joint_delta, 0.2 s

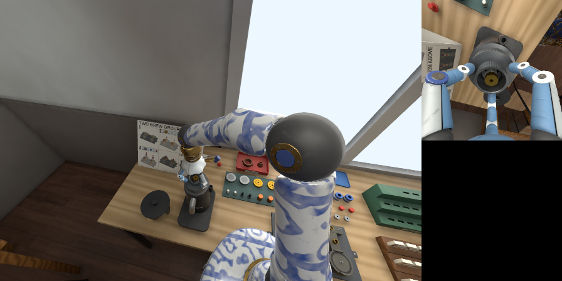R joints -24 22 29 109 -14 52 -113, 344 313 259, 1 0 -100, -99 13 -1, 69, tips 0 -43 146, 37 21 147, -36 21 146. Torso joints 579. Base. Camera 19 170 845, 68 16 -71, 23 -97 0

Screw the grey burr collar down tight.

R520503523502490500403501t500499500i500500500m500501500
